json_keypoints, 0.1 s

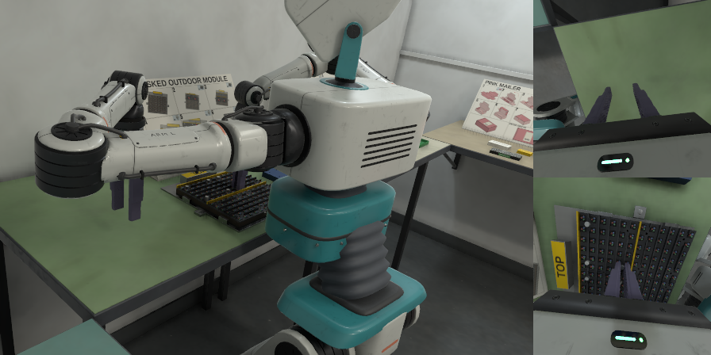R 385 -20 40, 0 0 -100, -99 -14 0, 8. L 300 360 90, 0 0 -100, 99 14 0, 50. Base. Camera -501 755 551, 66 -65 -38, -66 -74 13
{"right": {"points": [385.0, -20.6, 160.2, 399.4, -18.3, 40.3, 371.5, -22.1, 40.1]}, "left": {"points": [299.6, 360.2, 209.9, 334.4, 365.2, 90.0, 265.2, 355.4, 89.9]}, "base": [0.0, 0.0, 0.000]}

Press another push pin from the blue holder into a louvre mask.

{"right": {"points": [384.7, -21.1, 161.2, 406.4, -18.0, 41.3, 363.6, -23.8, 41.1]}, "left": {"points": [299.5, 360.1, 210.6, 334.3, 364.8, 90.6, 265.1, 355.0, 90.5]}, "base": [0.0, -0.1, 0.000]}
